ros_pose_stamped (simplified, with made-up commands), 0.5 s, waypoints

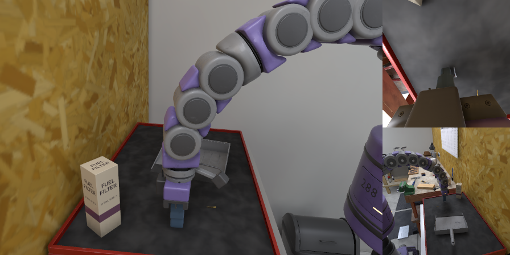R 660 15 12, -1 0 -100, -18 -98 0, 0. Camera 703 461 427, -13 -92 -38, -99 11 6
pose: {position: {x: 0.6595, y: 0.0151, z: 0.0121}, orientation: {x: 0.996, y: -0.091, z: -0.003, w: 0.001}}
gripper: {position: 0.0000}

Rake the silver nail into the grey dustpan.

pose: {position: {x: 0.6325, y: -0.0870, z: 0.0125}, orientation: {x: 0.979, y: -0.205, z: -0.004, w: 0.001}}
